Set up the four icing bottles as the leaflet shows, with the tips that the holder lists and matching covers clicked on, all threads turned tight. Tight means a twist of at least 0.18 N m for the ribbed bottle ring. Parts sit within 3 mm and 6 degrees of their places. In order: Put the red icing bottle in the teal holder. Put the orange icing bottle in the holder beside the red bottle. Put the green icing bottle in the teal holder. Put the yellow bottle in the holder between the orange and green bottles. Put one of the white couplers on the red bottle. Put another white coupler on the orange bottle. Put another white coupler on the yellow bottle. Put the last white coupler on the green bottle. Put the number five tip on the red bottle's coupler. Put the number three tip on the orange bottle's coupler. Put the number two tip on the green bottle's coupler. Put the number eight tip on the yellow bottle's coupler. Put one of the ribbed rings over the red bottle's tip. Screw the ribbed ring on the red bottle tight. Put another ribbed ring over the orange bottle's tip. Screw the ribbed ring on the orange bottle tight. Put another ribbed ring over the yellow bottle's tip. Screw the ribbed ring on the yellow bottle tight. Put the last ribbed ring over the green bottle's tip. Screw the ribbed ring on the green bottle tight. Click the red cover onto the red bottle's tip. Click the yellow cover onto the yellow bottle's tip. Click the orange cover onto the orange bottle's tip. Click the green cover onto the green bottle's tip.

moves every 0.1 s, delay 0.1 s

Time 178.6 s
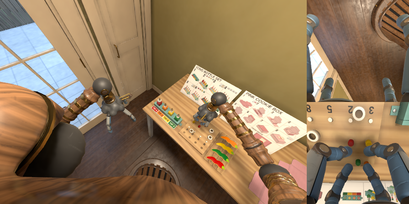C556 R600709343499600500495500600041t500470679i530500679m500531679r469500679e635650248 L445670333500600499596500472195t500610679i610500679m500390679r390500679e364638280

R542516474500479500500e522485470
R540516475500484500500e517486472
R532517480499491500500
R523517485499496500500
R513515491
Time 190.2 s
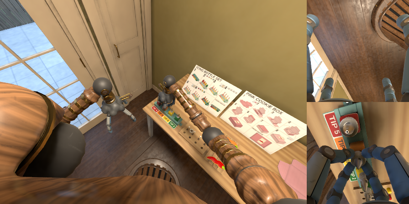C556 R529709381500600500597500475028t500477680i525500679m500525680r476500679e583654292 L445670333500600499596500472195t500610679i610500679m500390679r390500679e365638280

Rt500498499i502500499m500502499r498500499
R501500498500496500500t500498500i502500500m500502500r498500500
R501500498500477500500t500495500i505500500m500505500r495500500e509493506
R501499499500458500500t500495500i504500500m500503500
R501498499500450501500i502500500r498500500
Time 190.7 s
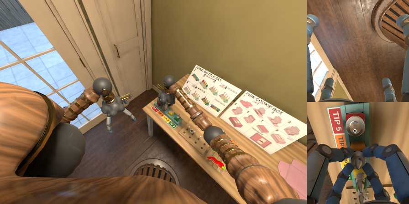C556 R529710380501600500600499499036t500472679i528500679m500529679r472500679e584653293 L445670333500600499596500472195t500610679i610500679m500390679r390500679e365638280

R500499499500449501500t500499499e516487511
R501499499500450500500
R501499499500450500500t500501500
R501499499500449501500e514483511
R501498499500449501500
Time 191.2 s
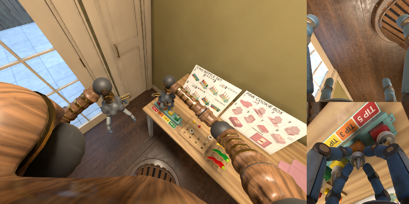C556 R529710380501600501556499583039t500471679i530500679m500530679r471500679e592647298 L445670333500600499596500472195t500610679i610500679m500390679r390500679e365638280

R502498499499450500500
R500499499499450500500e511482513
R501499500500450500500
R501499499500450500500
R501499498500450501500e509482511
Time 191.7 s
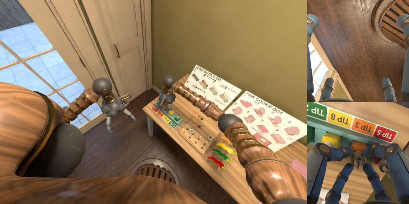C556 R529710381501600501462500592039t500471679i530500679m500530679r471500679e600637304 L445670333500600499596500472195t500610679i610500679m500390679r390500679e365638280

R501499498500450501500
R501499499500451500500
R501499499499452500500e504482512
R501499499499452500500
R501499499500452500500
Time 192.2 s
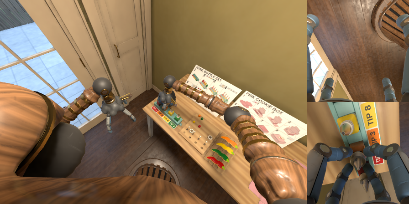C556 R529710381500600500402500522039t500471679i530500679m500530679r471500679e605628309 L445670333500600499596500472195t500610679i610500679m500390679r390500679e365638280

R500499499500452500500e503482510
R501498499500452500500
R501498499500452500500
R501499498500452501500e501485508
R501499498500465501500
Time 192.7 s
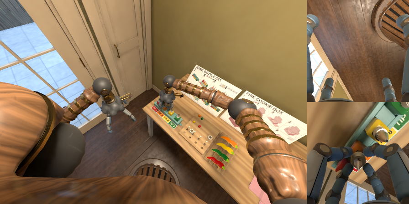C556 R529709380500600500425500434039t500471679i530500679m500530679r471500679e607619314 L445670333500600499596500472195t500610679i610500679m500390679r390500679e365638280

R501499499500485500500
hold
hold
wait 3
R501499498
hold
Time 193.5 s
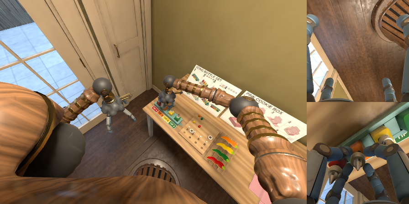C556 R529710380500600500442500419039t500471679i530500679m500530679r471500679e607616315 L445670333500600499596500472195t500610679i610500679m500390679r390500679e365638280

hold
Rt500501500m500499500
Rt500505500i495500500m500494500r504500500
hold
Rt500505500i495500500m500494500r505500500
Rt500505500i495500500m500499499r500499500
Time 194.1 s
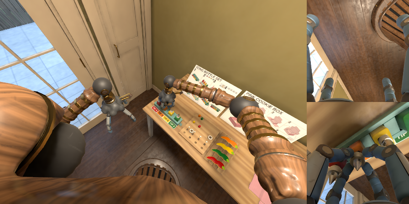C556 R529710380500600500441500419031t500475679i526500679m500526680r473500679e607616315 L445670333500600499596500472195t500610679i610500679m500390679r390500679e365638280

Rt500500499i495500500r499500500
R501500499500504500500i497500500
R501500499500521500500t500505498i495500497m500491497r508500497
R500500498500539500500t500509497i491500495m500487495r512500495
R500500498500546500500i490500494m499486494r513500494e496514494
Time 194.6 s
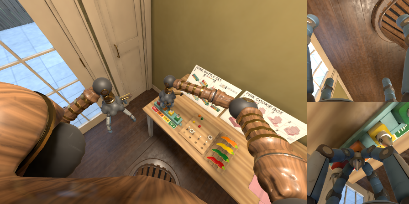C556 R529710380500600499425500434029t500477679i523500679m501525679r473501679e607617315 L445670333500600499596500472195t500610679i610500679m500390679r390500679e365638280

R500500499501548500500t500509496i489501494m498486494r513499495
R500500499501548500500t500510495i487501493m498484492r514499493
R500500499500548500500e494515492
R501500499500549500500i488501494
R501500499500550500500r513498494e492515493
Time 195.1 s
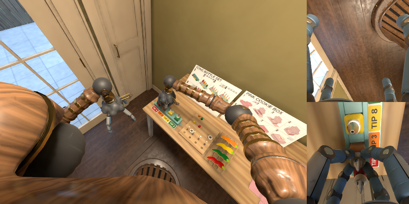C556 R529710380500600500402500521027t500477679i522499678m502524679r475501679e605626310 L445670333500600499596500472195t500610679i610500679m500390679r390500679e365638280

R500500499500550500500
R500500500500550500500
R501500500501550500500e490516492
R501500499501550500500
R501500499500551500500
